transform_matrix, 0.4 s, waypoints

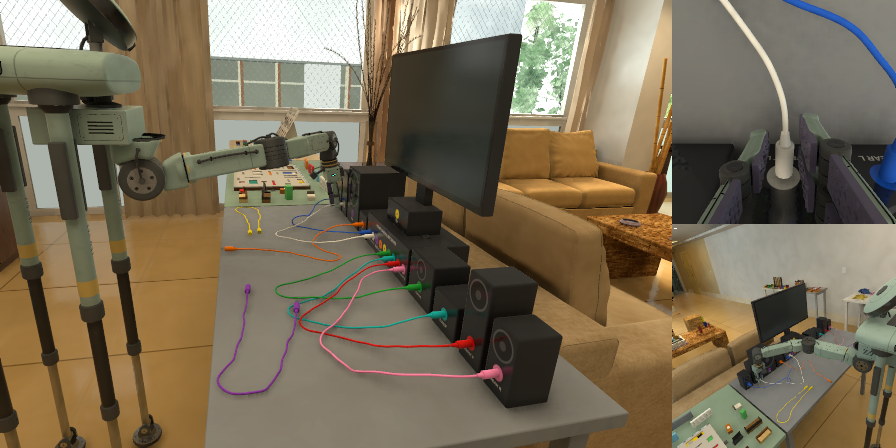R 847 375 55, 20 0 -98, 0 100 0, 23. Base. Camera 472 -1157 487, 23 92 -32, 97 -23 4
matrix: -0.981 -0.004 0.196 0.847 -0.003 1.000 0.003 0.375 -0.196 0.003 -0.981 0.055; gripper: 0.023
base: 0.000 0.000 0.000

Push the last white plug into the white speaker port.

matrix: -0.980 -0.006 0.199 0.845 -0.006 1.000 0.003 0.376 -0.199 0.001 -0.980 0.055; gripper: 0.000
